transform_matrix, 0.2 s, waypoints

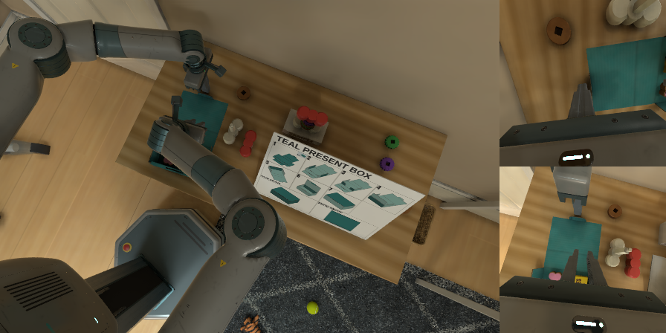R 583 194 90, 37 19 -91, 44 -90 0, 21. L 703 289 30, -1 -1 -100, -90 -44 2, 0. Base. Camera 512 -131 1009, 10 11 -99, 70 -72 -1
right matrix: 0.816 0.443 0.372 0.583 0.402 -0.897 0.186 0.194 0.416 -0.002 -0.909 0.090; gripper: 0.021
left matrix: 0.442 -0.897 -0.013 0.703 -0.897 -0.442 -0.009 0.289 0.002 0.016 -1.000 0.030; gripper: 0.000
base: 0.000 0.000 0.000

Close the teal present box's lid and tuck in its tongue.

right matrix: 0.839 0.443 0.315 0.542 0.416 -0.897 0.152 0.146 0.350 0.003 -0.937 0.096; gripper: 0.026
left matrix: 0.444 -0.896 -0.001 0.697 -0.896 -0.444 -0.002 0.311 0.001 0.002 -1.000 0.021; gripper: 0.003
